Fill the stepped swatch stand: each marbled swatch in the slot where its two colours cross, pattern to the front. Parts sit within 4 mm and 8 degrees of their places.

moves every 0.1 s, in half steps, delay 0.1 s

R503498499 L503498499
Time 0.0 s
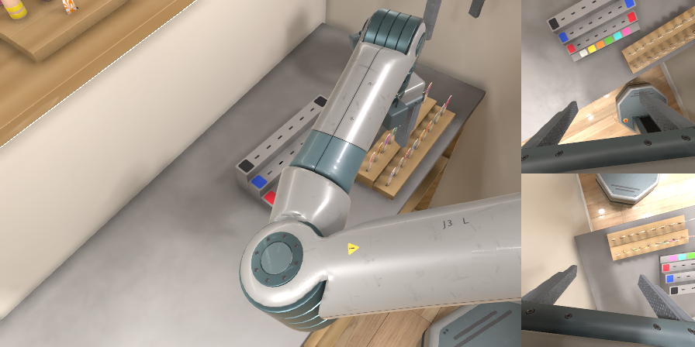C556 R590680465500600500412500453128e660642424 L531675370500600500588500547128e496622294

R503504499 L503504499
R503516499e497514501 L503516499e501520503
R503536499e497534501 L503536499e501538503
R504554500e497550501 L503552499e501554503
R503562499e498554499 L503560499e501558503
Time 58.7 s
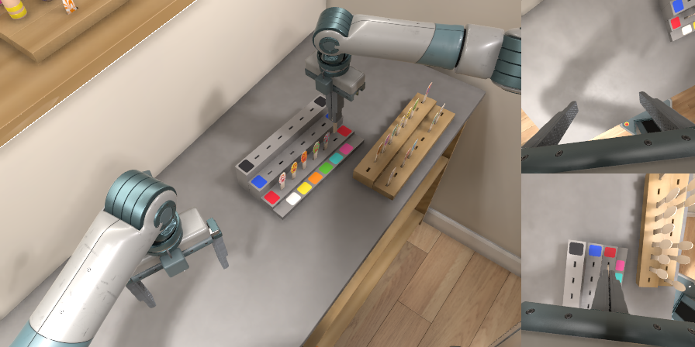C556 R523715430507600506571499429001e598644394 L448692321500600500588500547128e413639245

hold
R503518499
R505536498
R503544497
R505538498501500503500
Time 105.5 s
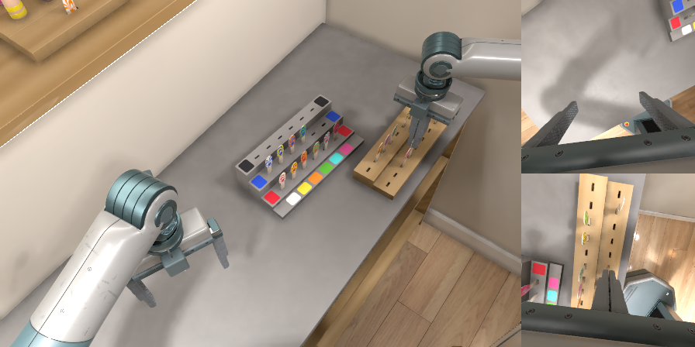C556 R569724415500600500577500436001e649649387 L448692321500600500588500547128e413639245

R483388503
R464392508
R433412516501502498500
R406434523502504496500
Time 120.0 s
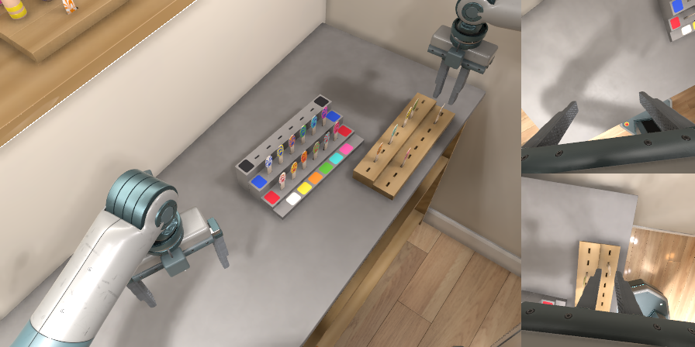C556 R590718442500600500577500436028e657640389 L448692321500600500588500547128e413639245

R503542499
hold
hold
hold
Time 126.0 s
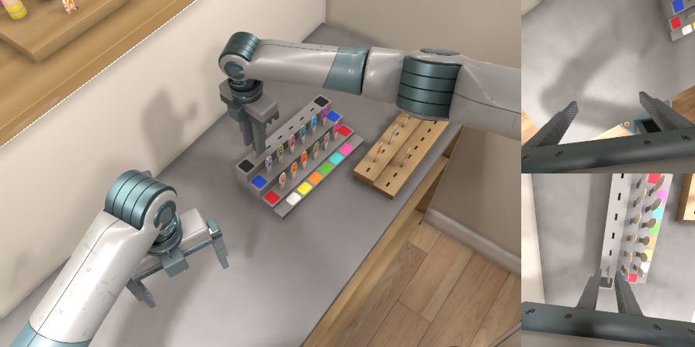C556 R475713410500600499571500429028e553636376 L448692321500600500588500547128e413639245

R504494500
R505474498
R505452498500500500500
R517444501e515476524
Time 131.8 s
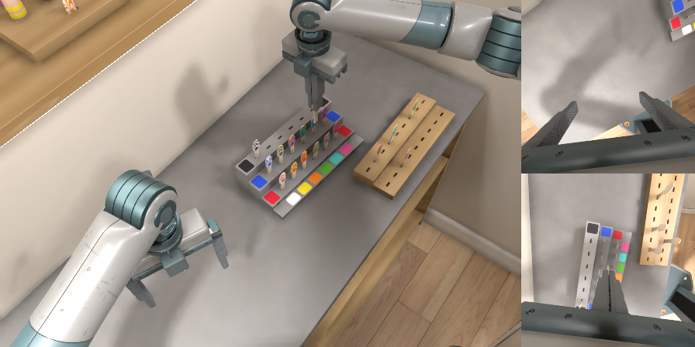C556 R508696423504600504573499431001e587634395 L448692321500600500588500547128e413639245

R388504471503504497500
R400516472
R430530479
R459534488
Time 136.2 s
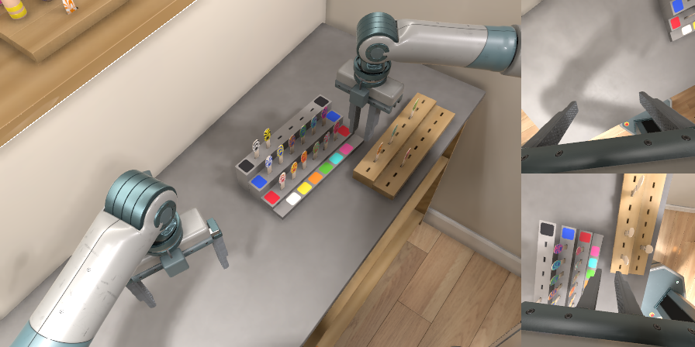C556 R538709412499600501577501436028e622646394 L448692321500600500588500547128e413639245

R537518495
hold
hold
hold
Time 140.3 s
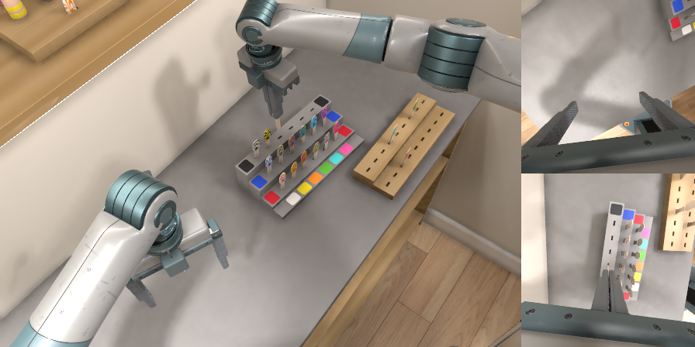C556 R488701423506600506571500429001e563630385 L448692321500600500588500547128e413639245

R504534495
R506544496
R505538498499500502500
R506530501498500505500
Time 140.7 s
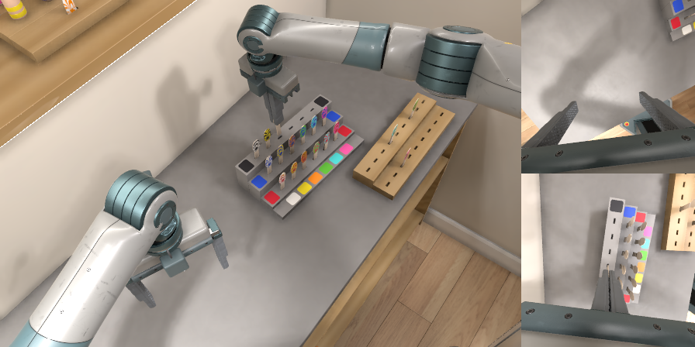C556 R489707423506600506571499429001e562633384 L448692321500600500588500547128e413639245

R506524501494500508500
R507520503491500509500
R507518503491500509500
R506512501
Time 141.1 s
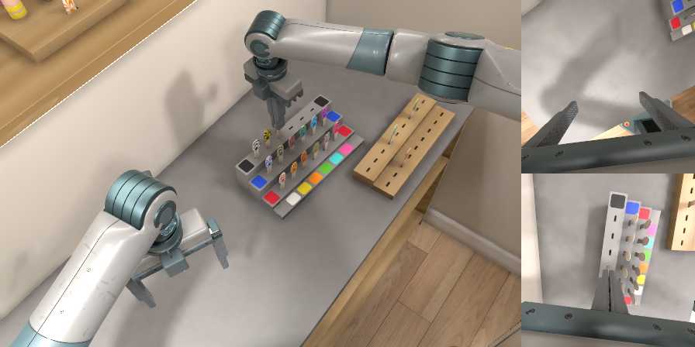C556 R489712424502600502571500429001e564635384 L448692321500600500588500547128e413639245

R504506500497500503500
R503498497499500502500
hold
hold
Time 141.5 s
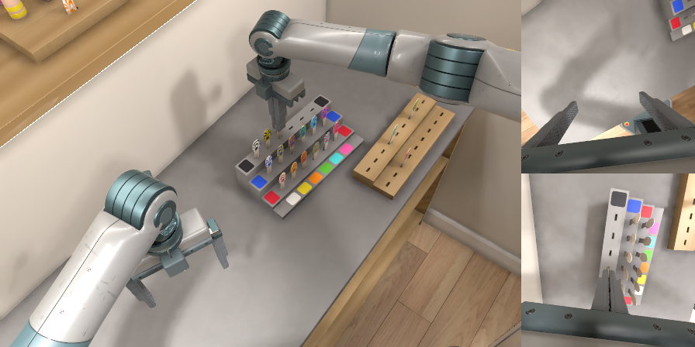C556 R489713424500600500571500429001e564636384 L448692321500600500588500547128e413639245

hold
R503498499
hold
R503498499500500500527
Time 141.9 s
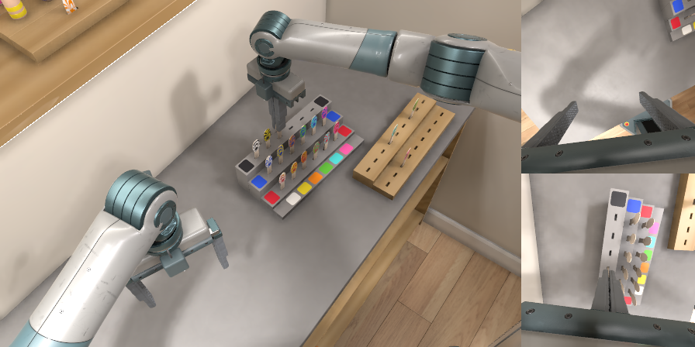C556 R489713424500600500571500429001e565636384 L448692321500600500588500547128e413639245

hold
hold
hold
hold
hold
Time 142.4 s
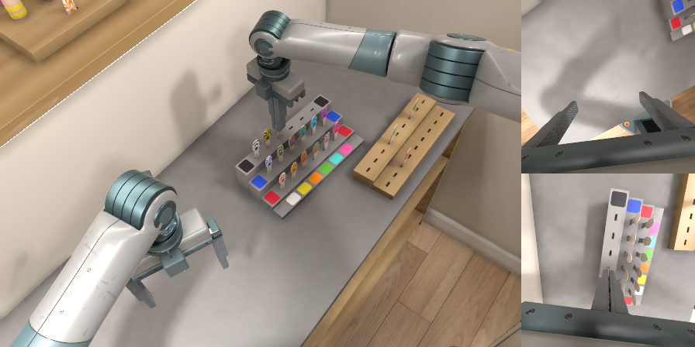C556 R489713424500600500571500429001e564636384 L448692321500600500588500547128e413639245

hold
hold
R505484498
R505462498
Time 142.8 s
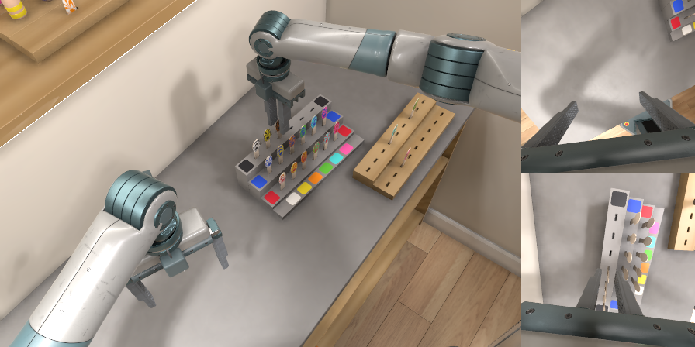C556 R489713424500600500571500429028e564636384 L448692321500600500588500547128e413639245

R511446500
R523446502
R549458509e550490529
R580476517497498501500e579502538
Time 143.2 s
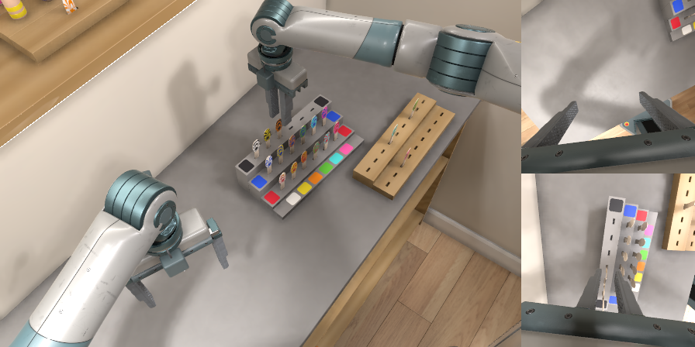C556 R491705424500600500571500429028e568634386 L448692321500600500588500547128e413639245

R608490523497496501500e604512541
R626500527
R632502529500496500500
R632506529500496500500
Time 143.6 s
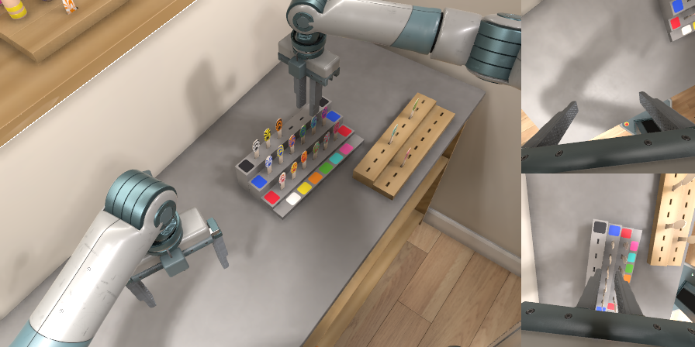C556 R509703429499600500572500431028e586636394 L448692321500600500588500547128e413639245

R630508528498494499500
R632510529498494499500
R632512529498494499500
R632514529
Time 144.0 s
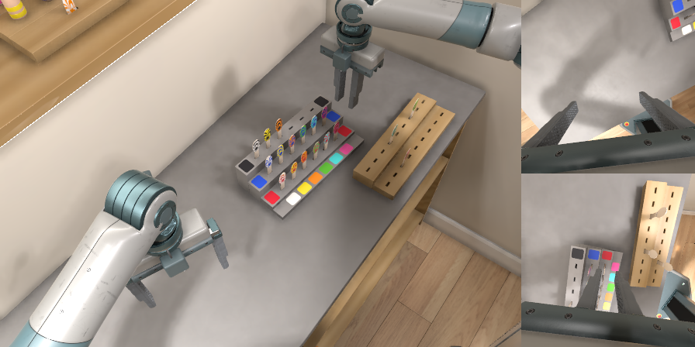C556 R532705434500600500574500433028e607639397 L448692321500600500588500547128e413639245

R632516529500496500500
R631518531500496500500
R627520529500494500500e595492493
R620522526
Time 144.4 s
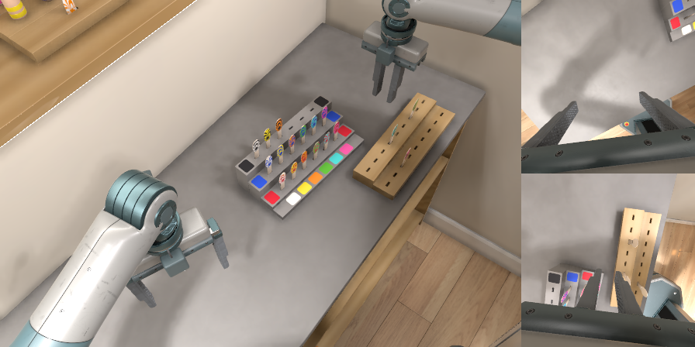C556 R555708440499600500576500435028e627640397 L448692321500600500588500547128e413639245

R602522522
R578524516
R550518510
hold
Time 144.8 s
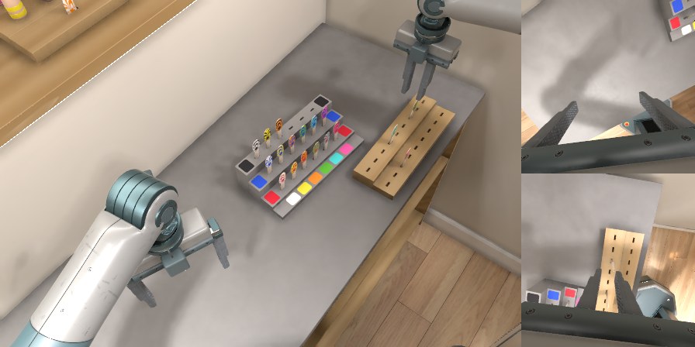C556 R572712444499600500577500436028e641639395 L448692321500600500588500547128e413639245

hold
R501498498
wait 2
R501520498
R501542498
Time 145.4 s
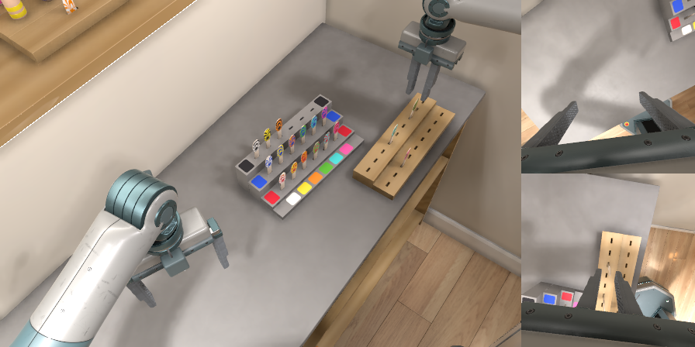C556 R574713444500600500577500436028e644639394 L448692321500600500588500547128e413639245

R501556498
R500548500
R501530498
hold
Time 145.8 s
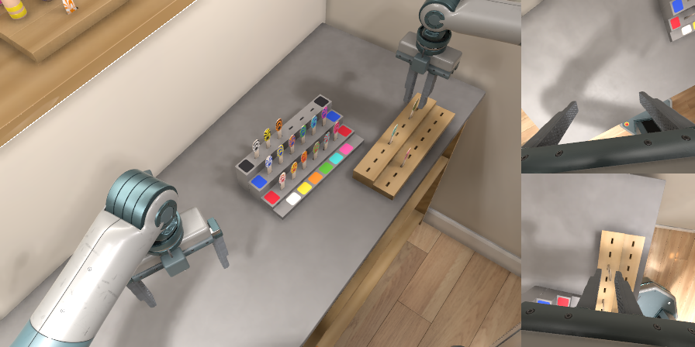C556 R574722444500600499577500436028e642643393 L448692321500600500588500547128e413639245

hold
R501498498
hold
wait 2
R503498499500498500472
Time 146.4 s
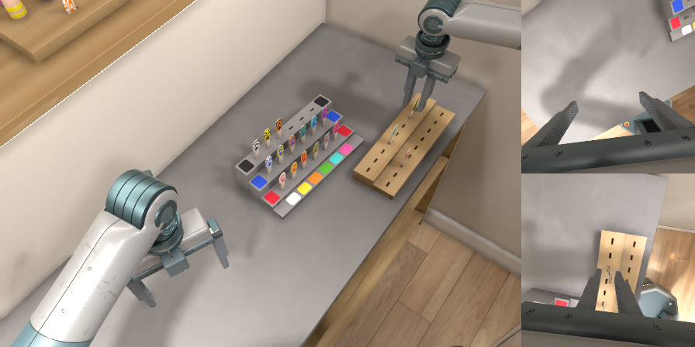C556 R574723444500600500577500436028e641643393 L448692321500600500588500547128e413639245

hold
hold
R501498498
R501486498
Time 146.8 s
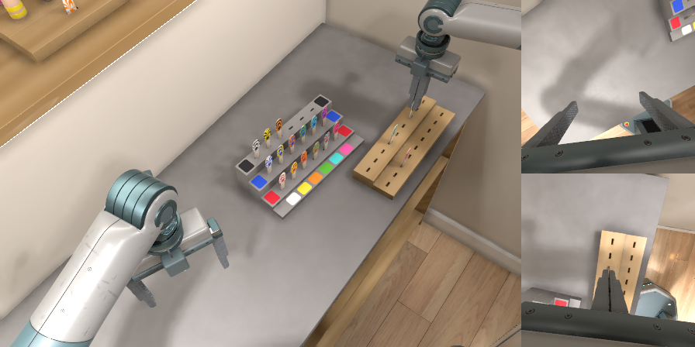C556 R574723444500600500578500437001e641643393 L448692321500600500588500547128e413639245

R501466498
R495446498
R485436495
R460438491
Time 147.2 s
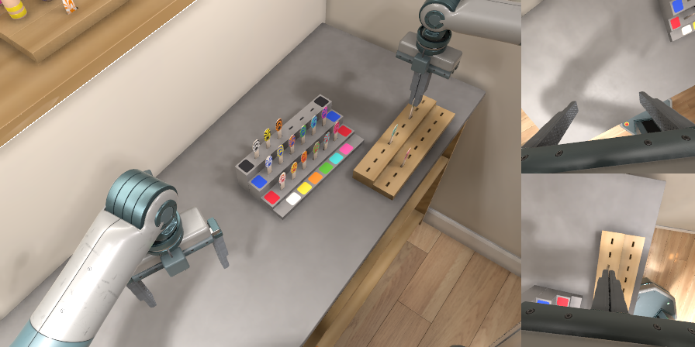C556 R574719444500600500578500437001e642642393 L448692321500600500588500547128e413639245

R431442487
R404446483501502498500
R389448478
R381452477502504496500
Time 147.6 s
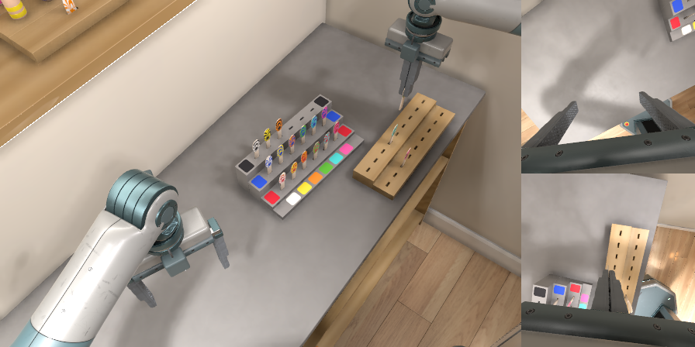C556 R564709442500600500577500437001e636639396 L448692321500600500588500547128e413639245

R379456476503504497500
R379458476503506497500
R379460476505506498500
R377466475505506498500e377478499
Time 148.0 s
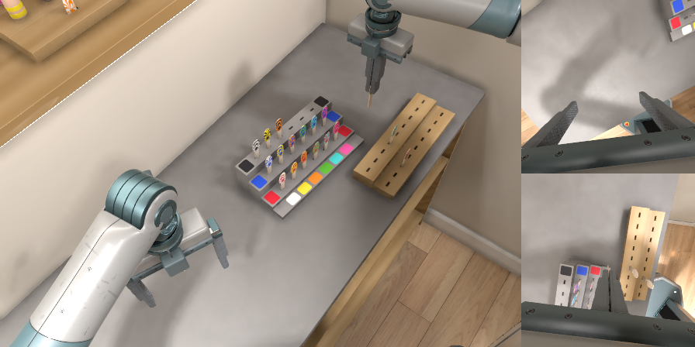C556 R542701439502600501576499435001e617637398 L448692321500600500588500547128e413639245

R375470476506506496500e372472492
R375476476504506495500
R375480476503506497500
R379492476503504497500
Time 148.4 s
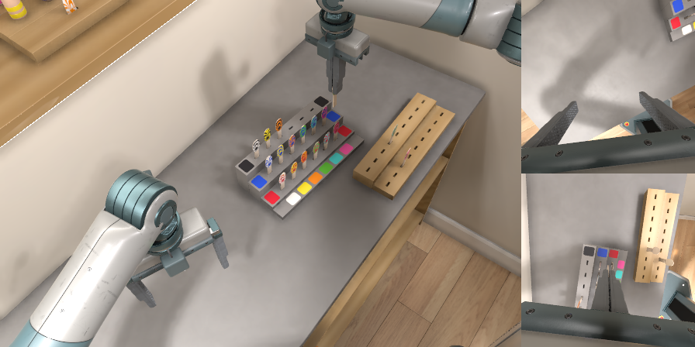C556 R520696435504600504573499432001e595632398 L448692321500600500588500547128e413639245

R387506477505504498500
R412522482
R444534488
R474532495
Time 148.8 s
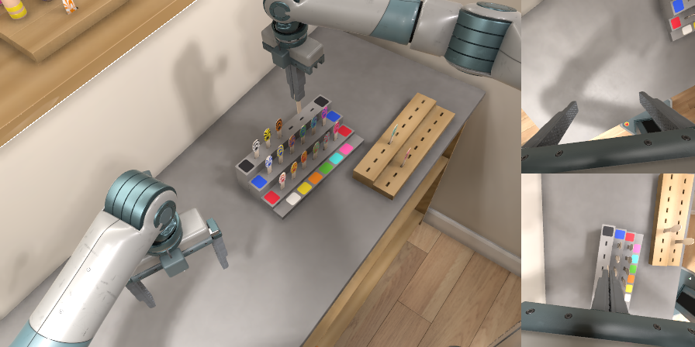C556 R499697431507600505571499430001e573629391 L448692321500600500588500547128e413639245

R493520497
hold
hold
hold
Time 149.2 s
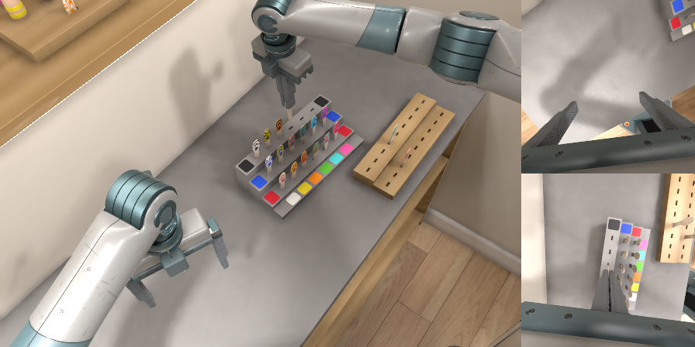C556 R496701430506600506571500430001e568630388 L448692321500600500588500547128e413639245

hold
R503518497
R503536497
R504546495
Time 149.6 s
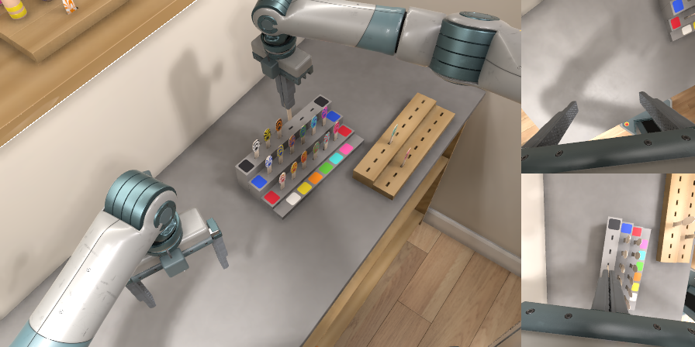C556 R495702430506600506571500430001e568630388 L448692321500600500588500547128e413639245

R503538497499502502500
R504528500496502505500
R505522502494500508500
R508520501491500509500
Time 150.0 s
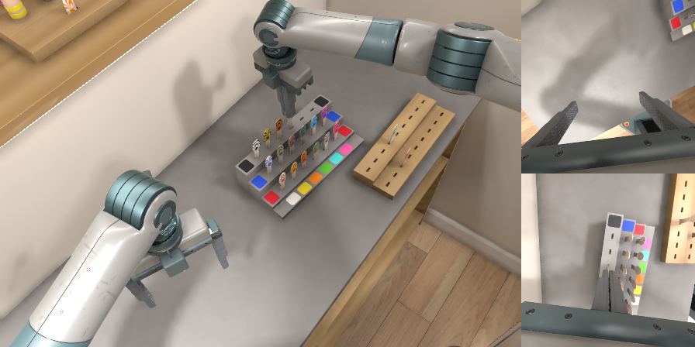C556 R496709430506600505571500429001e567634386 L448692321500600500588500547128e413639245

R508520501491500509500
R506512501
hold
R503500499499500502500
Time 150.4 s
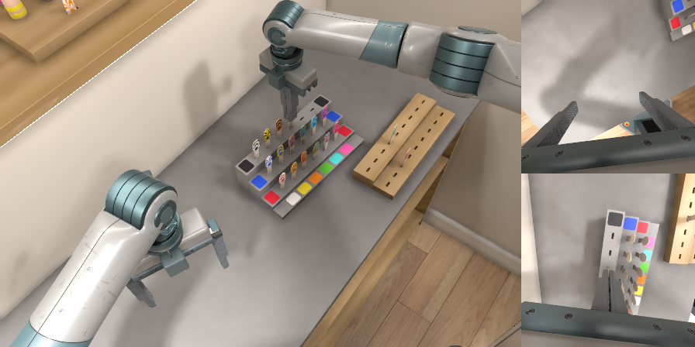C556 R496713431501600500571500429001e569636386 L448692321500600500588500547128e413639245

hold
R503498497
hold
hold
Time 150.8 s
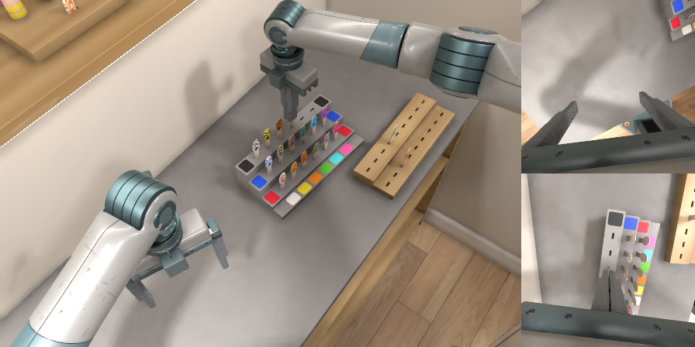C556 R496713431500600500571500429001e569636386 L448692321500600500588500547128e413639245

R503498497500500500527
hold
hold
hold
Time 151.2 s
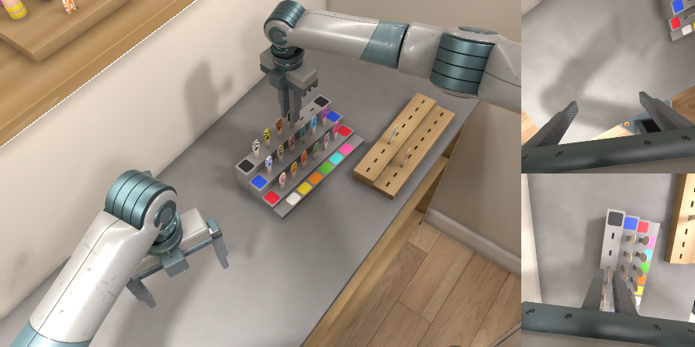C556 R496713431500600500571500429028e569636386 L448692321500600500588500547128e413639245

R503494499
R503474499
R505452498
R517442497
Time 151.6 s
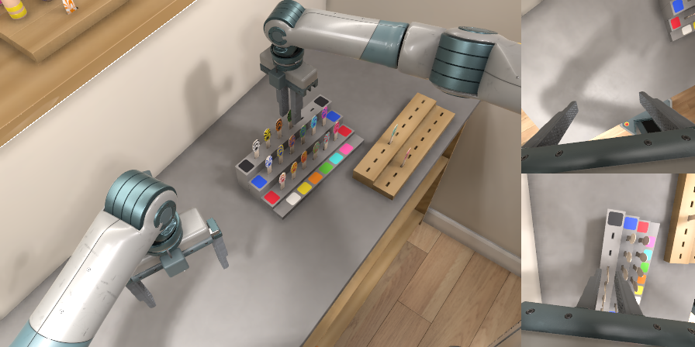C556 R496712431500600500571500429028e569635387 L448692321500600500588500547128e413639245

R533448495500498500500
R565468492e576504532
R593484489500496500500
R620500486500494500500
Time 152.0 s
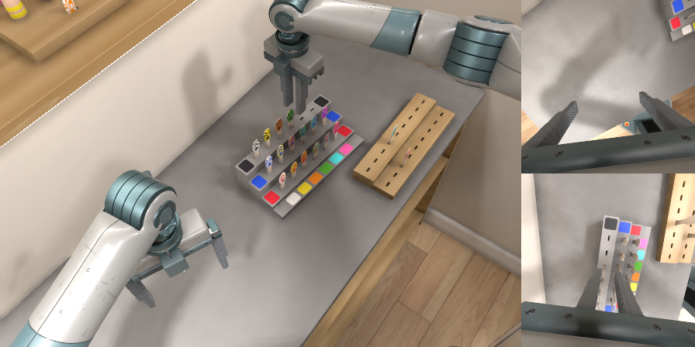C556 R501703430500600500571500430028e577634391 L448692321500600500588500547128e413639245

R630508484497494501500
R635514484497494501500
R635516484498494499500
R635520484498494499500
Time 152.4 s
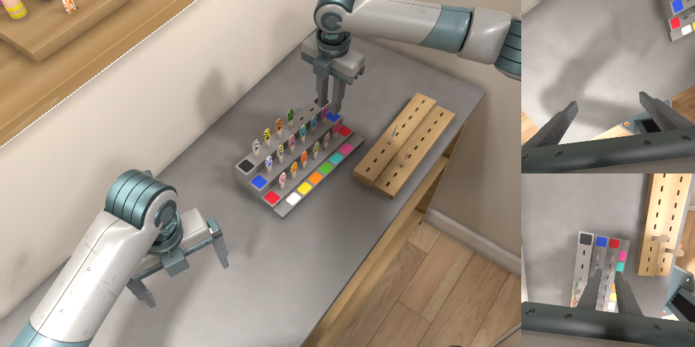C556 R522704428499600500574501432028e602639396 L448692321500600500588500547128e413639245

R632524485498494499500
R625526486498494499500
R614528486498494499500
R589528488
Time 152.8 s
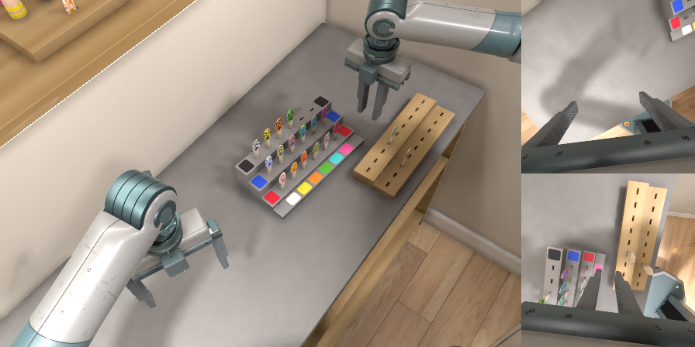C556 R545708426500600500576501435028e625643396 L448692321500600500588500547128e413639245

R563526491
R535516496
R516508498
hold
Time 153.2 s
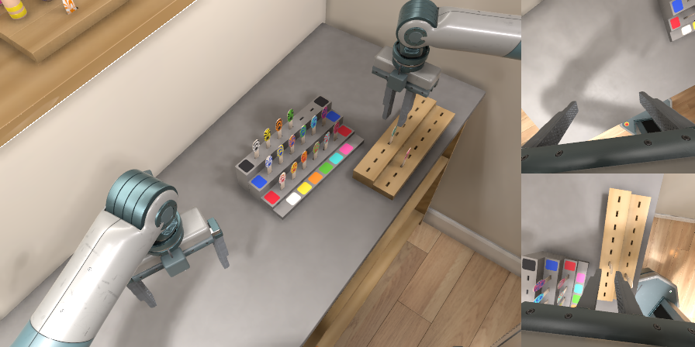C556 R557713424500600500577500436028e637644393 L448692321500600500588500547128e413639245

hold
hold
R502520496
R502542496
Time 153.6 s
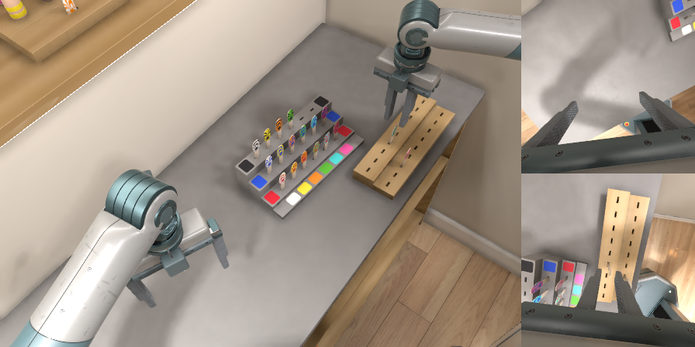C556 R558713424500600500577500436028e637644393 L448692321500600500588500547128e413639245

R502556496
R501550498
R501532498
hold
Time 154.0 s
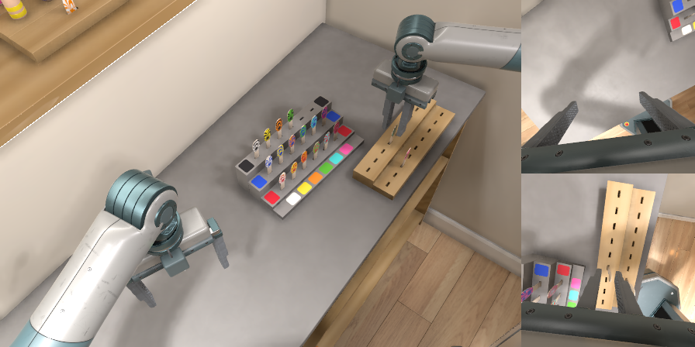C556 R558722424500600499577499436028e636648392 L448692321500600500588500547128e413639245

hold
hold
R503498499500500500472
hold
hold
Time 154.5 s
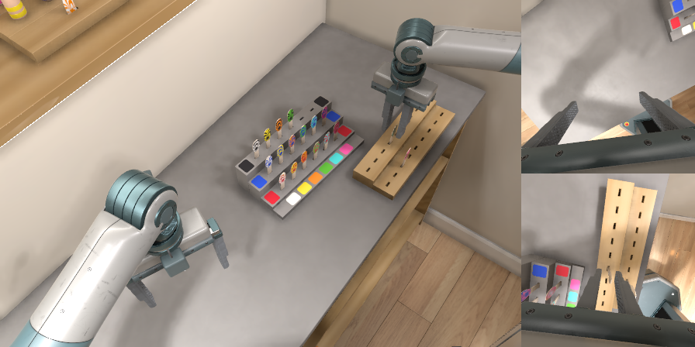C556 R558723424500600499577500436023e636649391 L448692321500600500588500547128e413639245

hold
R501494498
R501476498
R498454499
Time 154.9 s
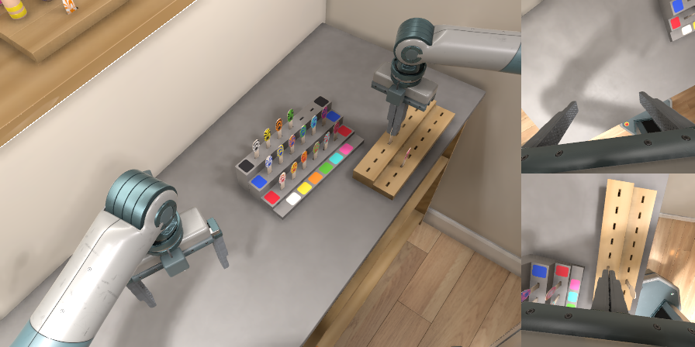C556 R558723424500600499577499436001e636649391 L448692321500600500588500547128e413639245

R488436503
R473430505
R444430512
R417432519503502499500
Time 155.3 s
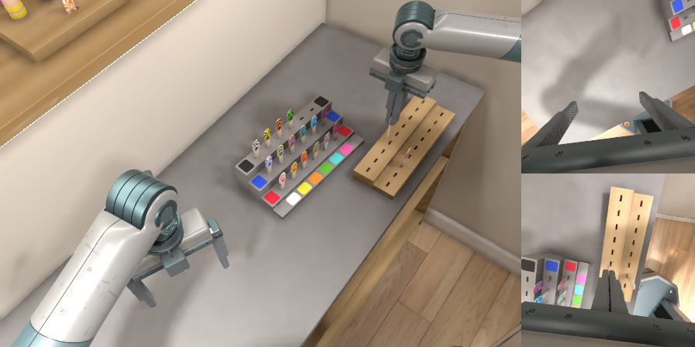C556 R555713425500600499577500436001e635645393 L448692321500600500588500547128e413639245

R395434523503504497500
R385438525504506495500
R383444526504506495500
R381450525506506496500
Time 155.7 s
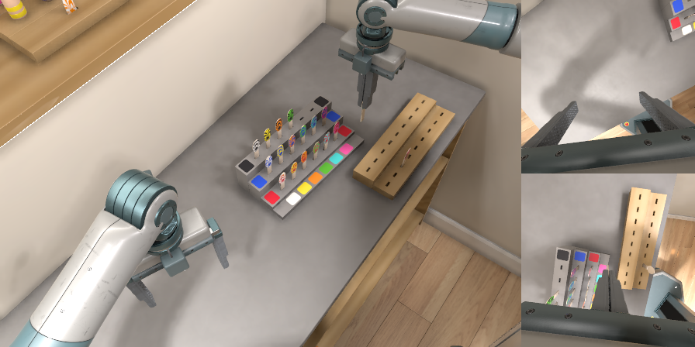C556 R537702429502600501575499434001e618640397 L448692321500600500588500547128e413639245

R378460526506508496500
R378470526506508496500
R387488526506508496500
R402506523507506499500
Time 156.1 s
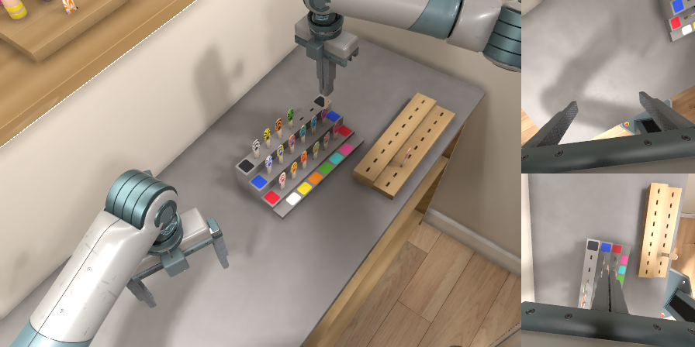C556 R515695434505600503572498431001e592633397 L448692321500600500588500547128e413639245

R431526517
R463536509504502500500
R488530503
R499516502
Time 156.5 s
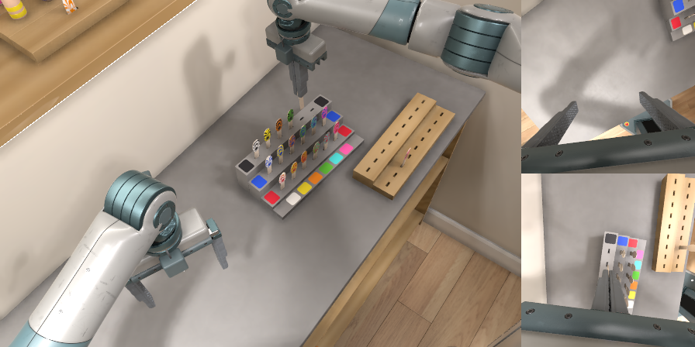C556 R503700437506600505571499429001e574629391 L448692321500600500588500547128e413639245

hold
hold
hold
R503518497
R504536495
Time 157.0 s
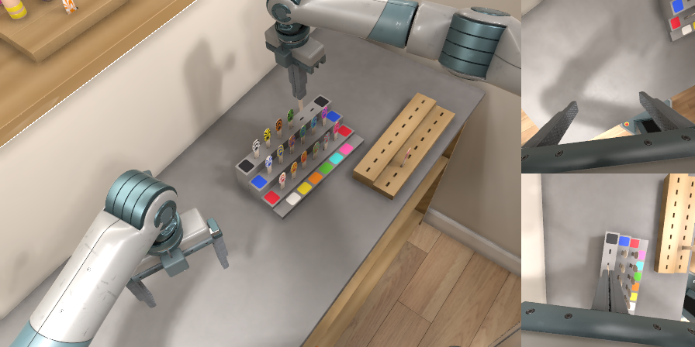C556 R502701437506600506571500429001e573630391 L448692321500600500588500547128e413639245

R504544495
R503538497
R504528500498500505500
R506524501494500508500
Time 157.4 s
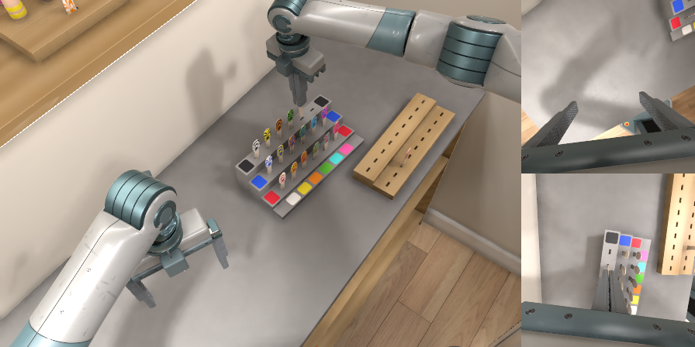C556 R503708437506600506571500429001e572633389 L448692321500600500588500547128e413639245

R508522501491500509500
R508530501491500509500
R506530501493500506500
hold
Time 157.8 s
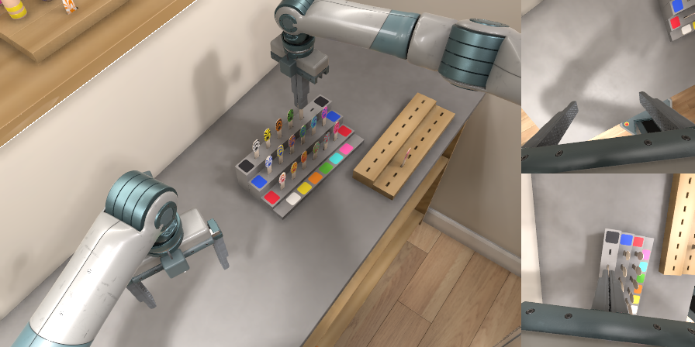C556 R503711438501600501571500429001e572635389 L448692321500600500588500547128e413639245

hold
R503498497
hold
hold
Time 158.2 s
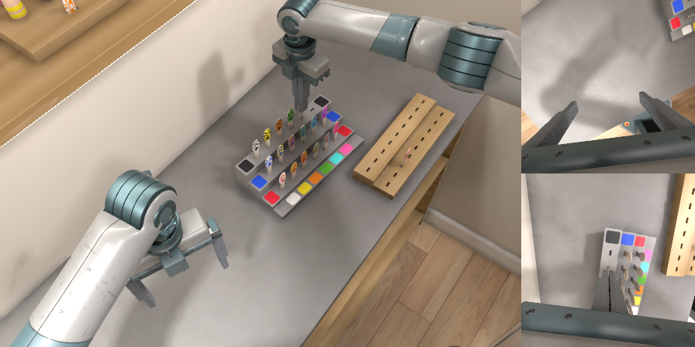C556 R503713438500600500571500429001e573635389 L448692321500600500588500547128e413639245

hold
hold
R505498498
hold
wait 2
